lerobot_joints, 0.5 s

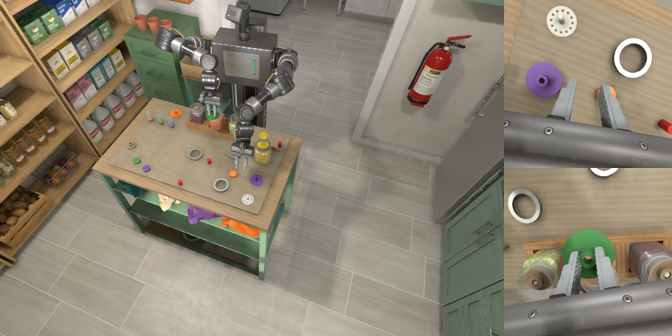R joints 128 10 -109 110 -68 23 8, 482 -75 200, 15 -1 -99, 1 -100 1, 20. L joints 110 7 -127 62 -55 15 -31, 739 151 117, 38 -2 -92, -4 -100 0, 31. Torso joints 685. Base. Camera 1609 432 1341, -58 -15 -80, -24 97 -1
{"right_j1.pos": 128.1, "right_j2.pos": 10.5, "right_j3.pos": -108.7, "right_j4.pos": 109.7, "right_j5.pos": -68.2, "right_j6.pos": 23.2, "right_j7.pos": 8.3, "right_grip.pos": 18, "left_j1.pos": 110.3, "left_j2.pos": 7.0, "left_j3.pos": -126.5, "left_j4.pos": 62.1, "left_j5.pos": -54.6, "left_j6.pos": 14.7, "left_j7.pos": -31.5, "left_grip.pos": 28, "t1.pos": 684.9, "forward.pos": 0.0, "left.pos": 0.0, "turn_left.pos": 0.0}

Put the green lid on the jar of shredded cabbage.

{"right_j1.pos": 129.6, "right_j2.pos": -0.7, "right_j3.pos": -101.7, "right_j4.pos": 108.0, "right_j5.pos": -68.3, "right_j6.pos": 26.4, "right_j7.pos": 19.9, "right_grip.pos": 14, "left_j1.pos": 97.4, "left_j2.pos": 3.9, "left_j3.pos": -131.1, "left_j4.pos": 32.9, "left_j5.pos": -41.6, "left_j6.pos": 17.3, "left_j7.pos": -46.3, "left_grip.pos": 28, "t1.pos": 685.3, "forward.pos": 0.0, "left.pos": 0.0, "turn_left.pos": 0.0}
